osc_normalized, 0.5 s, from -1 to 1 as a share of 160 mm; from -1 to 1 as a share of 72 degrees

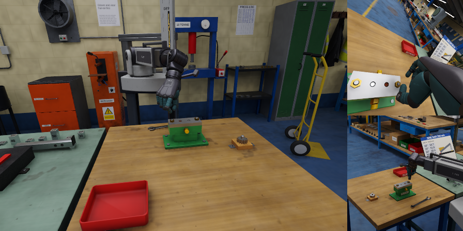R 592 292 134, 0 -1 -100, 97 -24 0, 7, tips 18 29 104, 18 66 105, 7 36 87, -9 31 79, -18 32 70. Base. Camera 1295 414 394, -92 -15 -36, -15 99 -2

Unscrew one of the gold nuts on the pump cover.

[0.011, -0.003, -0.224, -0.001, -0.001, -0.007, 0.84, 0.000, 0.000, 0.000, 0.000, 0.000, 0.000, 0.000, 0.000, 0.000, 0.000, 0.000, 0.000, 0.000, 0.000, 0.000, 0.000, 0.000, 0.000]
